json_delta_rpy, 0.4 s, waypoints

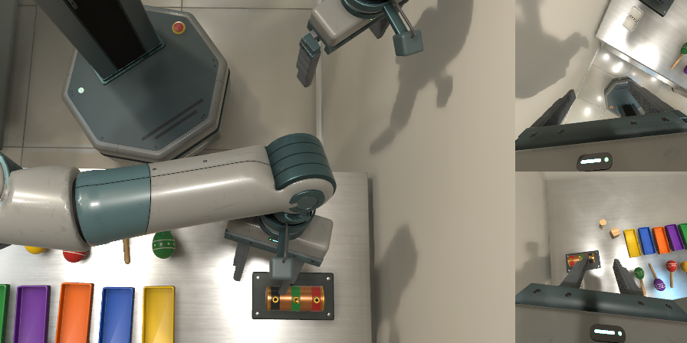R 752 -35 229, 31 -39 -87, -79 -62 0, 60. L 544 260 280, 0 0 -100, 0 -100 0, 128. Camera 717 -18 963, -14 10 -99, 57 82 0

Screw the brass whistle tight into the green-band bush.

{"done": true}
